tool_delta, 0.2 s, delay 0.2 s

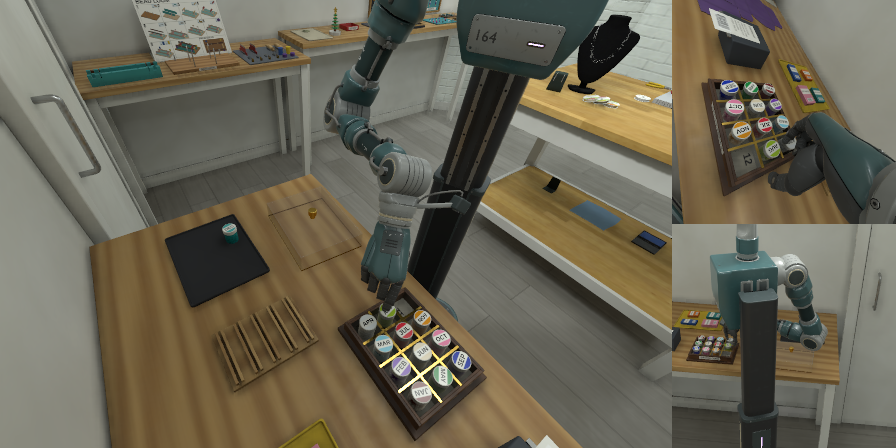R 118 501 342, 1 100 1, -25 1 -97, 32, tips 15 14 124, 15 79 126, 6 43 73, -10 41 63, -22 39 56. Base. Camera 586, 2 69 72, 100 -4 0

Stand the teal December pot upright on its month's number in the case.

R383470497500500500499t500500500i500500500m500500501r500499502l501500503
